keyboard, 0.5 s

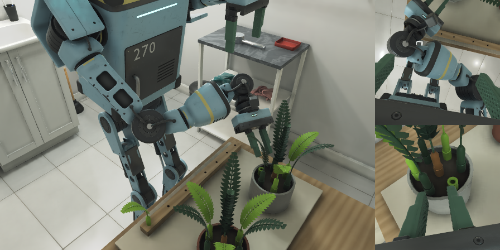R 221 593 628, 28 59 -76, -94 -1 -35, 27. L 136 275 685, 0 100 0, -65 0 -76, 110. Base. Camera 730, 0 62 79, 100 0 0

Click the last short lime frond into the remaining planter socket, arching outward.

R> a70 r12 s47 i1 q21
